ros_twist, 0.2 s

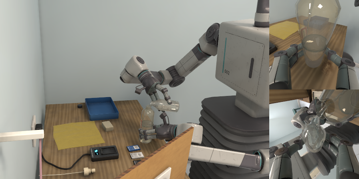R 383 -62 180, -42 74 -53, 0 -58 -81, 42, tips 0 -30 145, 12 28 146, -12 29 146. L 458 -70 56, 46 -80 -39, -87 -50 0, 51, tips 0 35 145, 12 -32 146, -12 -34 147. Camera 820 834 647, -28 -88 -38, -96 27 8

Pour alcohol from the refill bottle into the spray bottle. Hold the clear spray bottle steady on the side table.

right_twist: {linear: {x: 0.001, y: 0.002, z: 0.006}, angular: {x: 0.01, y: 0.03, z: 0.00}}
right_gripper: {position: 0.027}
right_thumb: {thumb_x: 0.000, thumb_y: 0.000, thumb_z: 0.000}
right_index: {index_x: 0.000, index_y: 0.000, index_z: 0.000}
right_middle: {middle_x: 0.000, middle_y: 0.000, middle_z: 0.000}
left_twist: {linear: {x: 0.000, y: 0.000, z: 0.000}, angular: {x: 0.00, y: 0.00, z: 0.00}}
left_gripper: {position: 0.037}
left_thumb: {thumb_x: 0.000, thumb_y: 0.000, thumb_z: 0.000}
left_index: {index_x: 0.000, index_y: 0.000, index_z: 0.000}
left_middle: {middle_x: 0.000, middle_y: 0.000, middle_z: 0.000}
